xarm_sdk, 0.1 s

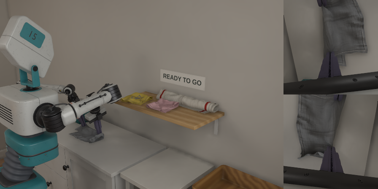R 496 49 80, 25 16 -95, 97 -2 25, 2. L 498 222 81, 24 -16 -96, -97 2 -25, 2. Base. Camera -529 -1360 839, 68 68 -29, 71 -71 -1
right.set_servo_cartesian([496.5, 49.0, 80.4, 165.1, -9.3, 91.1])
right.set_gripper_position(14)
left.set_servo_cartesian([498.4, 221.8, 81.1, -165.5, -8.4, -93.5])
left.set_gripper_position(14)
base.move(0.0, 0.0, 0.0)

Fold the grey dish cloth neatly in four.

right.set_servo_cartesian([512.3, 52.6, 83.2, 161.4, -9.2, 91.7])
right.set_gripper_position(23)
left.set_servo_cartesian([513.3, 225.7, 82.9, -161.7, -7.6, -94.0])
left.set_gripper_position(32)
base.move(0.1, -0.1, 0.0)
